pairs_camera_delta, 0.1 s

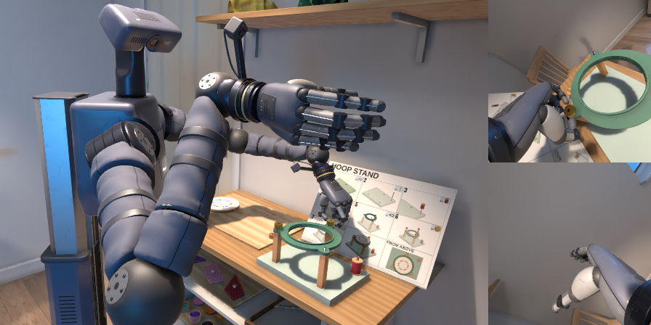R 150 -77 477, 100 4 -2, -3 33 -94, 96, tips 15 -12 123, 21 106 124, 4 106 125, -13 107 122, -28 104 102. L 267 190 1126, -3 97 26, -51 -24 83, 19, tips 17 -23 107, 17 -70 108, 6 -43 74, -10 -41 65, -21 -39 60. Base. Camera 600, 4 -96 -26

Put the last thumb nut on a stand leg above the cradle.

R: position x=+0 y=+0 z=+0 | L: position x=-1 y=-3 z=-1 rotation rx=+0.1 ry=+0.2 rz=+0.3 grip=+11 thumb thumb_x=-1 thumb_y=+8 thumb_z=+1 index index_x=-2 index_y=-8 index_z=+1 middle middle_x=+0 middle_y=+0 middle_z=+0 ring ring_x=+0 ring_y=+0 ring_z=+0 little little_x=+0 little_y=+0 little_z=+0 | base forward=+0 left=+0 turn_left=+0.0
